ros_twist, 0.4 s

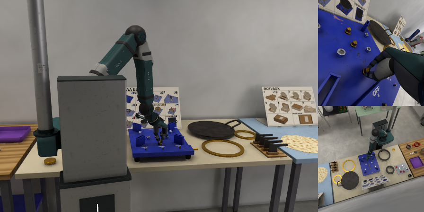R 240 -375 883, 0 0 -100, 40 -92 0, 0, tips 11 36 124, 17 59 125, 7 45 70. Base. Camera -1115 62 1464, 92 -29 -26, -29 -96 3

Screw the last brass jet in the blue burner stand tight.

twist: {linear: {x: 0.000, y: 0.000, z: 0.000}, angular: {x: 0.00, y: 0.00, z: 0.00}}
gripper: {position: 0.009}
thumb: {thumb_x: -0.020, thumb_y: -0.055, thumb_z: 0.015}
index: {index_x: 0.002, index_y: 0.055, index_z: 0.015}
middle: {middle_x: 0.000, middle_y: 0.000, middle_z: 0.000}
cmd_vel: {linear: {x: 0.000, y: 0.000}, angular: {z: 0.000}}
